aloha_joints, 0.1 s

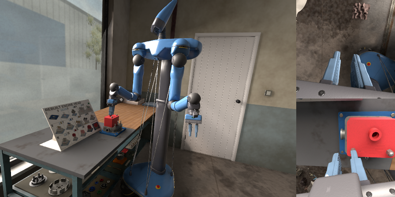R joints -4 -6 123 0 -111 63, 399 -195 179, 10 1 -99, -85 -51 -9, 22. L joints 51 -8 125 -1 -107 144, 286 471 183, 11 14 -98, 26 -96 -11, 24. Torso joints 792. Base. Camera 1111 738 527, -78 -60 -17, -62 78 8
[0.885, -0.133, 2.175, -0.010, -1.864, 2.513, 0.26, -0.065, -0.111, 2.147, -0.001, -1.933, 1.097, 0.24, 0.792, 0.000, 0.000, 0.000]

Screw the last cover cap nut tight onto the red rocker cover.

[0.882, -0.131, 2.172, -0.011, -1.864, 2.515, 0.26, -0.100, -0.028, 2.094, 0.001, -1.878, 1.125, 0.62, 0.792, 0.000, 0.000, 0.000]
